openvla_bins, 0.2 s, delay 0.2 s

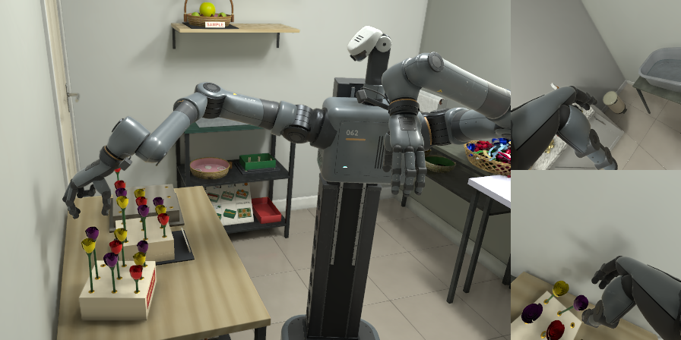R -412 102 1164, -5 92 38, -99 2 -17, 51, tips 16 13 124, 27 80 125, 6 81 125, -13 40 67. L 302 16 1017, -4 92 39, 1 -39 92, 96, tips 17 13 122, 29 -106 123, 6 -107 125, -18 -107 121. Base. Camera 828, 4 -92 -39

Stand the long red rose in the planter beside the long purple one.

123 114 162 129 126 127 137 128 128 128 128 128 128 128 128 128 128 128 128 128 128 128 128 128 128 255 128 128 128 128 128 128 128 128 128 128 128 128 128 128 128
